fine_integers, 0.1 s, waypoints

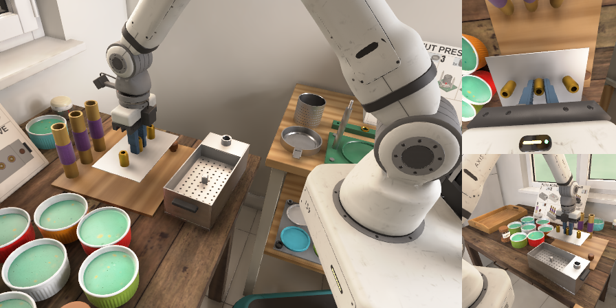R 528 -272 77, 1 -1 -100, -43 -90 0, 21. Base. Camera 418 365 561, -15 -77 -62, -99 11 9
52778,-27201,7741,30575,-6883,214,2069,0,0,0

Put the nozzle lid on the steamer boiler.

43457,-23464,10633,30734,-6208,179,4,-74,1,-6
